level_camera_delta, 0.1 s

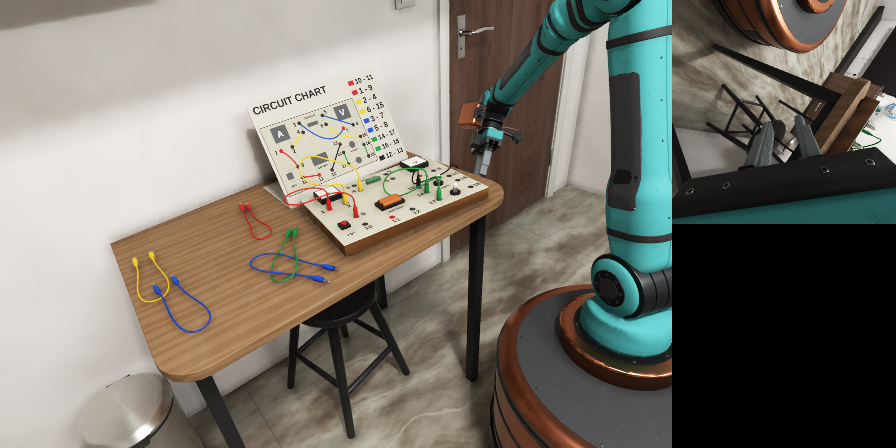R 346 578 1118, -37 67 -65, 17 -63 -75, 30. Base. Camera 1298, -8 52 85, 99 15 0

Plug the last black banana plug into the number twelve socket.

R494517511530485528500
